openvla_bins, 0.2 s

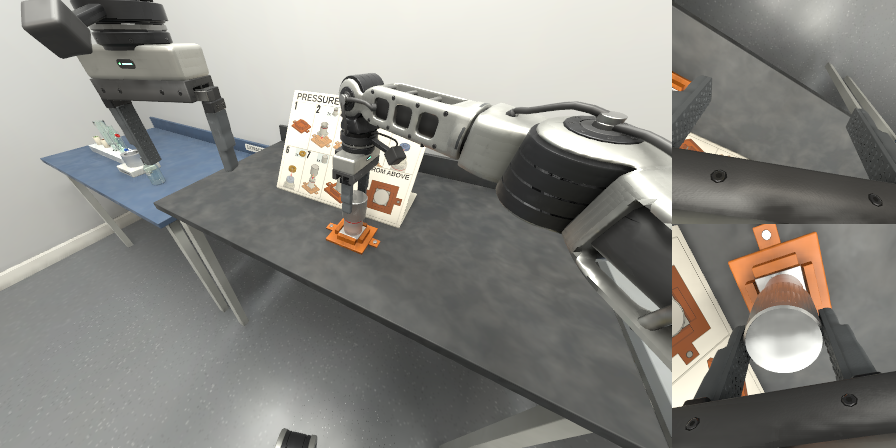R 42 -53 507, 0 76 65, -55 54 -63, 55. L -202 -91 307, 0 76 65, -99 -10 12, 110. Base. Camera 396, 0 -76 -65

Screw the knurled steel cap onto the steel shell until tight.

128 128 128 128 127 127 156 128 128 128 128 128 128 255 128 128 128
